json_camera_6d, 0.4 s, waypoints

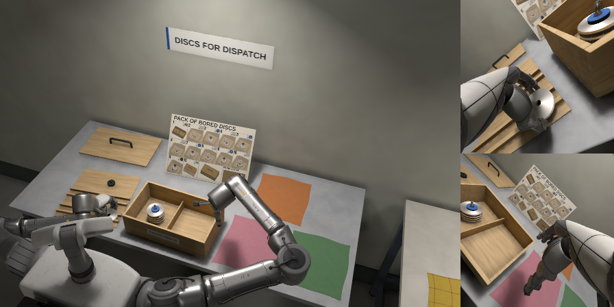R -50 226 1676, -2 73 68, 3 -68 73, 104, tips 9 -10 133, 25 112 135, 6 113 135, -11 113 131. L -544 274 1911, -1 71 71, -30 67 -68, 68, tips 12 -8 134, 26 -92 135, 6 -92 135, -11 -46 60. Base. Camera 1539, 2 -73 -68
{"right": {"position": [-0.050, 0.226, 1.676], "rotation": [-0.999, -0.034, 0.008, 0.029, -0.679, 0.733], "gripper": 0.104, "thumb": [0.009, -0.010, 0.133], "index": [0.025, 0.112, 0.135], "middle": [0.006, 0.113, 0.135], "ring": [-0.011, 0.113, 0.131]}, "left": {"position": [-0.544, 0.274, 1.911], "rotation": [0.953, 0.222, -0.205, -0.302, 0.671, -0.678], "gripper": 0.068, "thumb": [0.012, -0.008, 0.134], "index": [0.026, -0.092, 0.135], "middle": [0.006, -0.092, 0.135], "ring": [-0.011, -0.046, 0.060]}, "base": [0.000, 0.000, 0.000]}

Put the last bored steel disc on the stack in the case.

{"right": {"position": [-0.050, 0.226, 1.676], "rotation": [-0.999, -0.034, 0.008, 0.029, -0.679, 0.733], "gripper": 0.104, "thumb": [0.009, -0.010, 0.133], "index": [0.025, 0.112, 0.135], "middle": [0.007, 0.113, 0.135], "ring": [-0.011, 0.113, 0.131]}, "left": {"position": [-0.544, 0.268, 1.906], "rotation": [0.953, 0.222, -0.205, -0.302, 0.671, -0.677], "gripper": 0.053, "thumb": [0.012, -0.023, 0.133], "index": [0.025, -0.084, 0.135], "middle": [0.006, -0.085, 0.134], "ring": [-0.011, -0.046, 0.060]}, "base": [0.000, 0.000, 0.000]}
